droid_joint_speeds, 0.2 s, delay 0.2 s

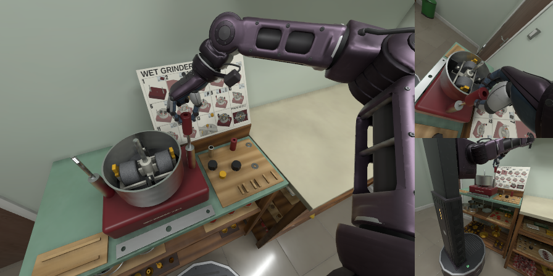R joints 117 34 -102 96 133 -59 -36, 459 -3 1135, 1 1 -100, 0 100 1, 20, tips 13 23 104, 20 56 105, 5 56 105, -9 36 47, -18 35 43. Torso joints 671. Base. Head -8 46. Camera 131 -13 1394, 69 -9 -72, -14 -99 0

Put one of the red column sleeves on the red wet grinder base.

[-0.18, 0.02, -0.12, 0.13, -0.18, 0.24, -0.02, 0.93, 0.000, 0.000, 0.000, 0.000, 0.000, 0.000, 0.000, 0.000, 0.000, 0.000, 0.000, 0.000, 0.000, 0.000, 0.000, 0.006, 0.000, 0.000, 0.00, 0.00, 0.00]
